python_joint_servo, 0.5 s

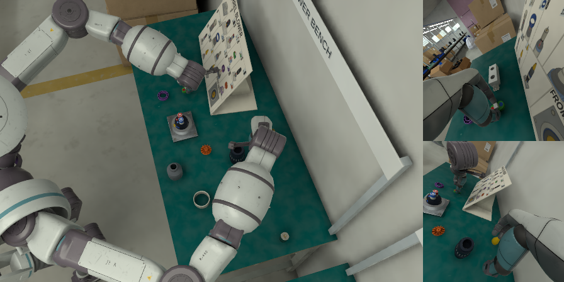R joints -41 115 84 90 107 -60 -20, 813 -380 157, 0 -1 -100, 73 68 -1, 73, tips 21 11 153, 30 104 155, 5 105 155. L joints 140 14 -115 83 86 -102 147, 815 43 28, 0 0 -100, -14 -99 0, 7, tips 22 -37 153, 24 -74 155, 8 -54 93. Torso joints 281. Base. Camera 330 -762 1340, 28 36 -89, 78 -63 -2
right.servo_j([-0.718, 2.012, 1.461, 1.574, 1.870, -1.052, -0.353])
right.gripper.move(0.073)
right.move_thumb(0.021, 0.011, 0.153)
right.move_index(0.030, 0.104, 0.155)
right.move_middle(0.005, 0.105, 0.155)
left.servo_j([2.438, 0.239, -2.002, 1.453, 1.506, -1.786, 2.567])
left.gripper.move(0.007)
left.move_thumb(0.022, -0.037, 0.153)
left.move_index(0.024, -0.074, 0.155)
left.move_middle(0.008, -0.054, 0.093)
torso.move(0.281)
base.move(0.000, 0.000, 0.000)

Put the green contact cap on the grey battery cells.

right.move_thumb(0.021, 0.012, 0.154)
right.move_index(0.030, 0.105, 0.155)
left.servo_j([2.440, 0.239, -2.001, 1.453, 1.506, -1.787, 2.566])
left.gripper.move(0.000)
left.move_thumb(0.022, -0.043, 0.152)
left.move_index(0.025, -0.066, 0.153)
left.move_middle(0.008, -0.054, 0.091)
